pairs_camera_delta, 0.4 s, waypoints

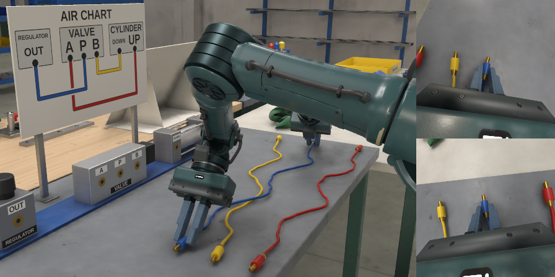R 310 8 1430, 23 56 79, 93 11 -35, 14. L -39 175 862, -30 90 -33, -88 -14 45, 14. Base. Camera 433, 0 -96 -29

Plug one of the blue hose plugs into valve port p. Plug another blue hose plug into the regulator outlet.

R: position x=-36 y=-56 z=-30 rotation rx=+0.0 ry=-8.6 rz=-1.3 grip=-14 | L: position x=-32 y=-58 z=-25 rotation rx=+0.1 ry=+9.1 rz=+2.8 grip=-14 | base forward=+0 left=+0 turn_left=+0.0
